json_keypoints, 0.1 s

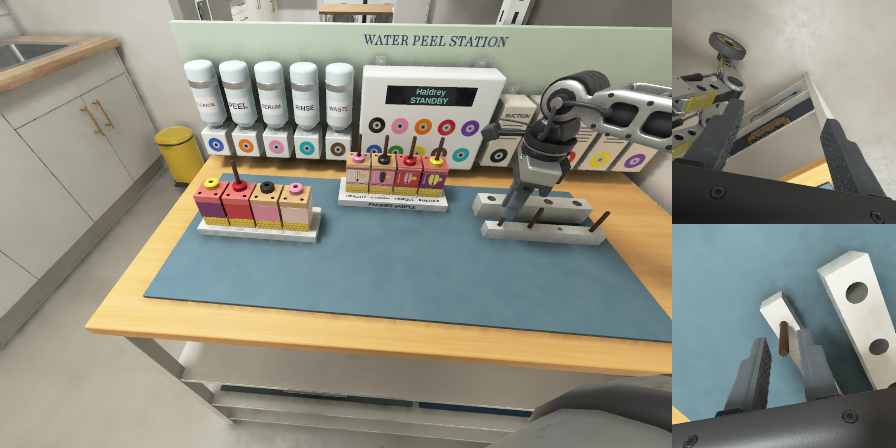R 383 -485 85, 0 0 -100, 74 -67 0, 24. L 201 418 254, 0 0 -100, 95 33 0, 64. Base. Head -20 45. Camera 117 -28 445, 67 -24 -71, -34 -94 0
{"right": {"points": [383.3, -484.6, 205.3, 366.9, -470.2, 85.3, 399.2, -499.6, 85.3]}, "left": {"points": [201.2, 418.7, 374.4, 241.1, 432.0, 254.4, 161.3, 404.4, 254.5]}, "base": [0.0, 0.0, 0.000], "head": [-0.349, 0.784]}

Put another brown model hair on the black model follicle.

{"right": {"points": [383.1, -484.7, 195.9, 366.8, -470.2, 75.9, 399.2, -499.6, 75.9]}, "left": {"points": [201.1, 418.5, 374.5, 241.0, 431.9, 254.4, 161.2, 404.3, 254.5]}, "head": [-0.347, 0.784]}
